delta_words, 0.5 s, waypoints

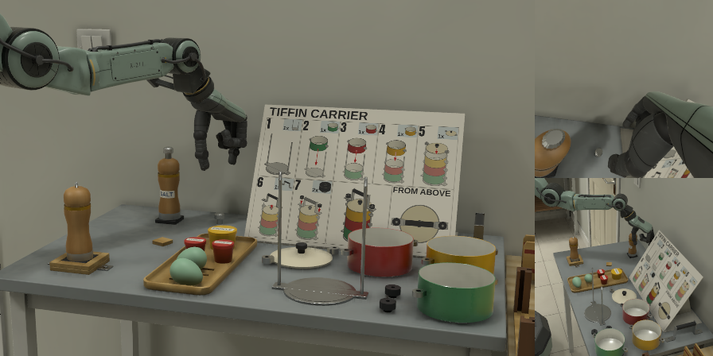R -103 342 1679, 0 100 0, 70 0 71, 38, tips 20 17 149, 20 95 150, 8 53 89, -13 49 79. Camera 489, 0 22 98, 100 -1 0

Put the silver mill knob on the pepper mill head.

R right 1 down 83 away 1 close 1t500499500i500499500m500500500r500500500
